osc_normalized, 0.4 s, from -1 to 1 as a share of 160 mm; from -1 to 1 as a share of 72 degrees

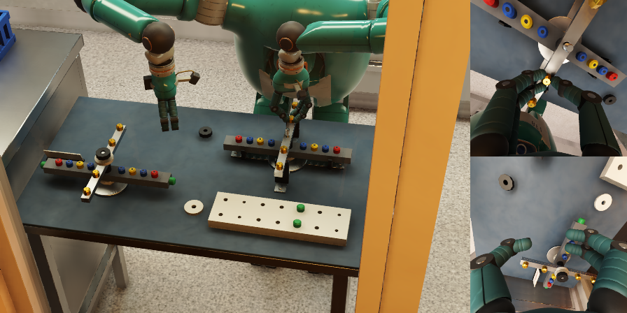R 459 -263 152, 0 0 -100, 94 34 0, 47, tips 0 -33 129, 12 32 131, -12 31 131. L 336 16 99, 0 0 -100, 43 -90 0, 6, tips 0 12 144, 12 -12 146, -12 -10 145. Base. Camera 1830 212 1303, -73 -17 -66, -19 98 -4

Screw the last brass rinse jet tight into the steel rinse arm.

[0.000, 0.000, 0.000, 0.000, 0.000, 0.000, 0.25, 0.000, 0.000, 0.000, 0.000, 0.000, 0.000, 0.000, 0.000, 0.000, -0.010, 0.000, -0.002, 0.003, -0.002, -0.653, 1.00, 0.000, 0.000, 0.000, 0.000, 0.000, 0.000, 0.000, 0.000, 0.000, 0.000, 0.000, 0.000]
